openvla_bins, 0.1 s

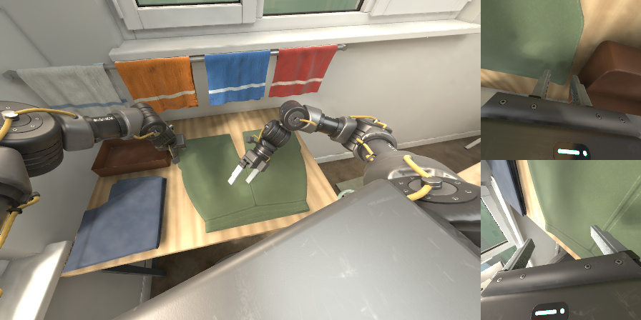R 3 75 596, -56 78 28, 53 8 84, 110. L -288 -54 744, -9 17 98, -98 16 -12, 39. Base. Head -25 53. Camera 608, 0 -61 -79

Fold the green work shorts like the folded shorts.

110 138 116 134 118 115 255 128 128 128 128 128 128 90 128 128 128 128 128
